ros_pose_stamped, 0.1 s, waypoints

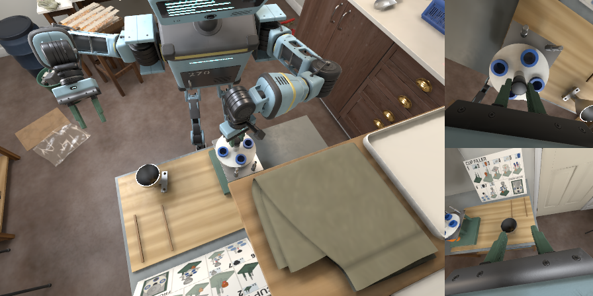R 397 -411 337, 73 18 -66, 25 -97 0, 50. L 480 41 224, 1 0 -100, 41 -91 0, 30. Base. Camera 849 -69 900, -46 7 -89, 17 99 0
right_pose: {position: {x: 0.3969, y: -0.4114, z: 0.3371}, orientation: {x: -0.904, y: -0.116, z: -0.408, w: 0.050}}
right_gripper: {position: 0.0501}
left_pose: {position: {x: 0.4801, y: 0.0410, z: 0.2243}, orientation: {x: -0.978, y: -0.209, z: -0.005, w: 0.001}}
left_gripper: {position: 0.0301}
base: {forward: 0.0000, left: 0.0000, turn_left: 0.000}

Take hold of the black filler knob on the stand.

right_pose: {position: {x: 0.3968, y: -0.4110, z: 0.3372}, orientation: {x: -0.905, y: -0.118, z: -0.405, w: 0.054}}
left_pose: {position: {x: 0.4796, y: 0.0405, z: 0.2244}, orientation: {x: -0.990, y: -0.143, z: -0.001, w: -0.001}}
left_gripper: {position: 0.0233}
base: {forward: 0.0001, left: 0.0004, turn_left: 0.000}
